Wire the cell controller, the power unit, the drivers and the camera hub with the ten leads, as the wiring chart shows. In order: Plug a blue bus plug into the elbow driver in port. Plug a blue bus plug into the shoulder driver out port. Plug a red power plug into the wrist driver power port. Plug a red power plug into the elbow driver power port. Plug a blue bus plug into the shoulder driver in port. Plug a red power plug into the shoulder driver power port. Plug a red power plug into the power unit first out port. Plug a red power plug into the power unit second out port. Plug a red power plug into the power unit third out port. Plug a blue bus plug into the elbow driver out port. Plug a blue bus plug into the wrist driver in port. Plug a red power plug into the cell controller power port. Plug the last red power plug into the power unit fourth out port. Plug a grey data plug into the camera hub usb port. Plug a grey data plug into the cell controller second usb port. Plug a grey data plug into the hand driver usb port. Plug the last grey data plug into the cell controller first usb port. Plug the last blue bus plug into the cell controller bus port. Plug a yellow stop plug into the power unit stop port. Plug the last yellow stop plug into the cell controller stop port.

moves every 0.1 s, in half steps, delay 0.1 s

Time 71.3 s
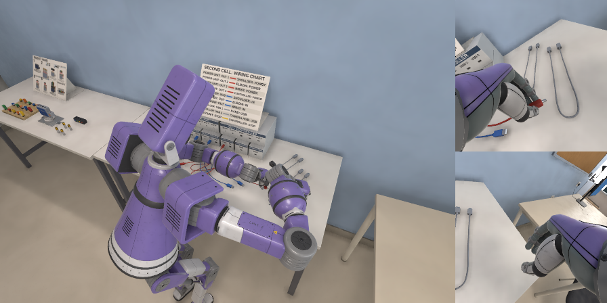C544 R570731418501600510599498510025t515526625i524567625m507567625r490540566e548680334 L540759454511599497454503411008t515465624i523442625m507442625r490457556e459716473

B500495498
B500497499
hold
hold
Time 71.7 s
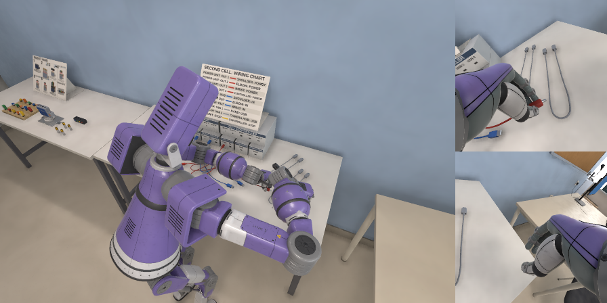C544 R572731416502600510599497510025t515526625i524567625m507567625r490540566e549680333 L542758452511599497453503412008t515465624i523442625m507442625r490457556e461716472

hold
hold
hold
hold
hold
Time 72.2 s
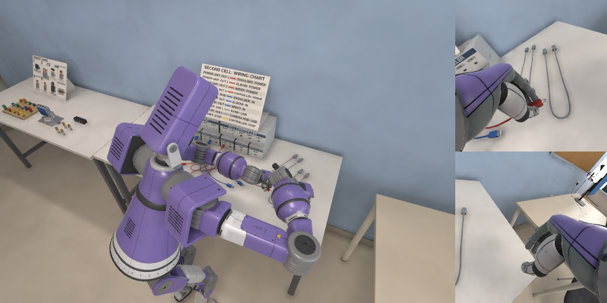C544 R572731416502600510599497510025t515526625i524567625m507567625r490540566e549680333 L542759453511599497453503412008t515465624i523442625m507442625r490457556e461716472

hold
L498498503500496500500
L493496512499490497500
L484492530497480493500
L475488550496470491500
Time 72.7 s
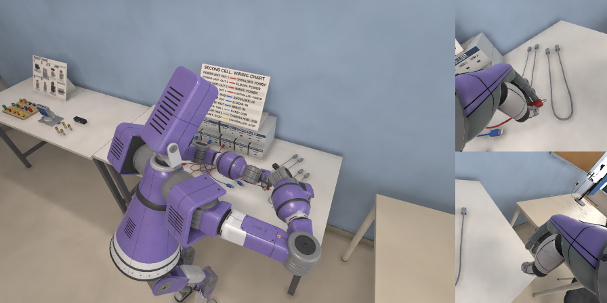C544 R572731416502600510599498510025t515526625i524567625m507567625r490540566e549680333 L540758456513599497460503408008t515465624i523442625m507442625r490457556e459717473

L467482567496466488500t503480492i499509496
L459480576497466486500e456504539
L452478588498466485500e447502545
L447478592498468485500e440502546
